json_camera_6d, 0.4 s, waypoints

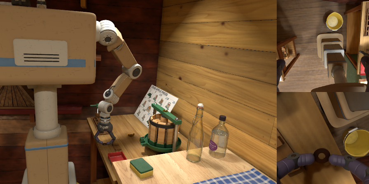R -204 315 1324, -7 96 26, -99 -10 13, 21, tips 0 -21 130, 0 17 131. L -656 -386 1248, -6 97 25, 94 -3 34, 126, tips 0 75 146, 0 -74 147. Base. Camera 1476, 6 -97 -25
{"right": {"position": [-0.204, 0.315, 1.324], "rotation": [-0.147, 0.245, -0.958, -0.987, -0.101, 0.125], "gripper": 0.021, "thumb": [0.000, -0.021, 0.130], "index": [0.000, 0.017, 0.131]}, "left": {"position": [-0.656, -0.386, 1.248], "rotation": [-0.333, -0.258, 0.907, 0.941, -0.029, 0.337], "gripper": 0.126, "thumb": [0.000, 0.075, 0.146], "index": [0.000, -0.074, 0.147]}, "base": [0.000, 0.000, 0.000]}

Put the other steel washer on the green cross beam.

{"right": {"position": [-0.180, 0.249, 1.315], "rotation": [-0.147, 0.245, -0.958, -0.987, -0.100, 0.125], "gripper": 0.006, "thumb": [0.000, -0.017, 0.128], "index": [0.000, 0.011, 0.128]}, "left": {"position": [-0.656, -0.386, 1.248], "rotation": [-0.333, -0.258, 0.907, 0.941, -0.028, 0.338], "gripper": 0.126, "thumb": [0.000, 0.075, 0.146], "index": [0.000, -0.074, 0.147]}, "base": [0.000, 0.000, 0.000]}
